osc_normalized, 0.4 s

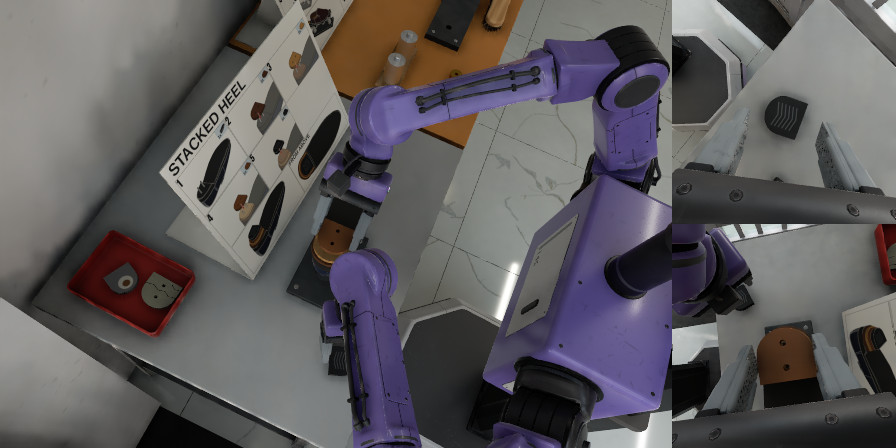R 465 121 190, -4 51 -86, 100 8 0, 55. L 361 246 67, -16 23 -96, 83 55 0, 68. Base. Camera 394 469 940, 9 -43 -90, -88 -45 13

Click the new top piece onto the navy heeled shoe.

[0.003, -0.001, -0.045, 0.000, 0.000, 0.000, 0.04, 0.000, 0.000, 0.000, 0.000, 0.000, 0.000, -0.44, 0.000, 0.000, 0.000]
